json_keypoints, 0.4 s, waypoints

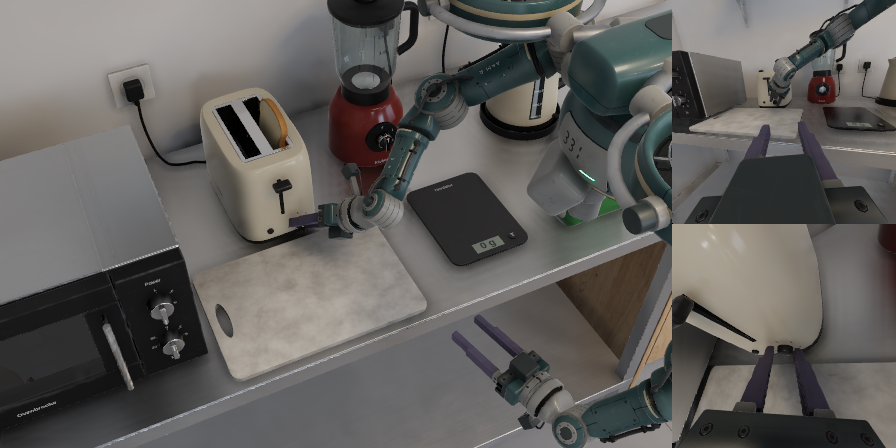R 483 -329 44, 42 -67 -60, -83 -3 -55, 29. L 337 58 88, 24 -97 0, -97 -24 4, 40. Camera 828 695 1185, -26 -63 -73, -91 40 -3
{"right": {"points": [431.7, -247.7, 116.7, 503.0, -327.9, 57.6, 462.5, -329.2, 30.7]}, "left": {"points": [307.6, 174.8, 88.2, 307.3, 51.0, 89.4, 365.8, 65.6, 87.2]}}

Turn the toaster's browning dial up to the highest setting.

{"right": {"points": [454.9, -246.5, 128.1, 502.2, -327.1, 50.3, 464.4, -328.2, 38.5]}, "left": {"points": [307.6, 174.9, 88.3, 307.2, 51.1, 89.4, 365.7, 65.6, 87.2]}}
